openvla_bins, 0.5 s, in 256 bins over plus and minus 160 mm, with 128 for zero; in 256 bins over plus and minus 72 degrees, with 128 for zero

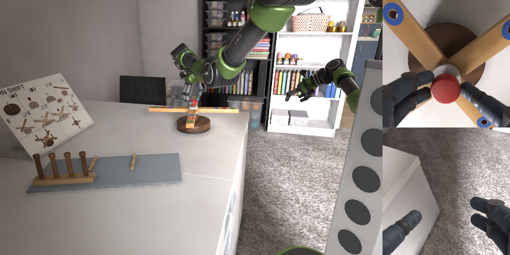R 504 -141 1318, -17 40 90, 97 -10 22, 59, tips 0 -39 145, 12 37 146, -12 37 146. L 9 -132 1320, 0 93 36, 74 -24 62, 32, tips 0 25 144, 12 -23 146, -12 -25 146. Base. Camera 511, -1 -93 -37

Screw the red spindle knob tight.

128 128 128 128 128 128 121 128 128 128 128 128 128 128 128 128 127 128 128 128 63 102 40 128 120 126 128 135 126 128 135 126 128 128 128
